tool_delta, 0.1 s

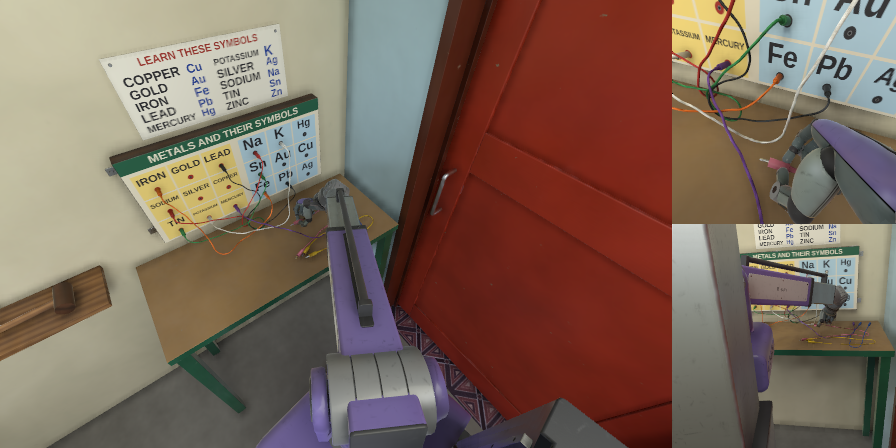R -137 822 740, -35 89 -29, -51 8 86, 0, tips 18 36 104, 19 58 104, 7 33 72, -8 29 65, -17 31 57. Base. Camera 855, 0 74 67, 100 0 0

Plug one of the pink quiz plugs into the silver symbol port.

R498483489501506512501t500503498i501495498m500500500r500500499l501500502 B500500500
